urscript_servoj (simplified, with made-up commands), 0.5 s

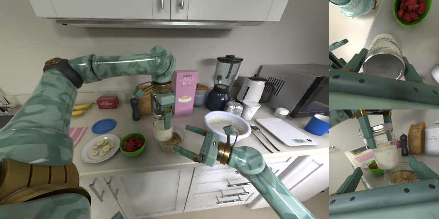R joints 57 8 -61 90 -76 44 -74, 426 190 145, -16 99 0, 99 16 -1, 110. L joints -47 119 72 116 148 -114 -118, 417 283 191, 0 -3 -100, 48 87 -2, 79. Torso joints 306. Camera 149 57 454, 66 53 -53, 63 -78 0
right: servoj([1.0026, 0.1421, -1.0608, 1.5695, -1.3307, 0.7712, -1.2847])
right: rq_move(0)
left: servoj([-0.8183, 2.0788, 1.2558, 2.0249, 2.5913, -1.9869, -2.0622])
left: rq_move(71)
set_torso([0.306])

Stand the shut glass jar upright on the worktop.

right: servoj([0.9915, 0.1760, -1.0444, 1.5861, -1.3135, 0.7989, -1.3116])
left: servoj([-0.7966, 1.8817, 1.2344, 1.8885, 2.6094, -2.1859, -2.2238])
left: rq_move(94)
set_torso([0.308])
